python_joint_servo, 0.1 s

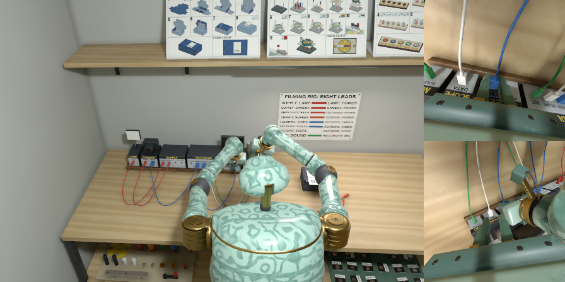R joints 101 14 -64 73 105 -99 92, 668 -4 172, 32 38 -87, 4 91 41, 21. L joints 91 6 -57 54 81 -105 65, 732 84 59, 35 -4 -94, 10 99 0, 19. Torso joints 186. Base. Camera -759 127 1262, 82 4 -57, 2 -100 -4
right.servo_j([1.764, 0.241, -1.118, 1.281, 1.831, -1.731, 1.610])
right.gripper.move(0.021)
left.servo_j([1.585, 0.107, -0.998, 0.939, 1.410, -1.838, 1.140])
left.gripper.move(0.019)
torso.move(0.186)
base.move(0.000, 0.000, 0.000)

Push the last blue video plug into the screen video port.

right.servo_j([1.764, 0.240, -1.117, 1.278, 1.831, -1.730, 1.607])
left.servo_j([1.587, 0.103, -0.998, 0.927, 1.403, -1.829, 1.132])
left.gripper.move(0.000)
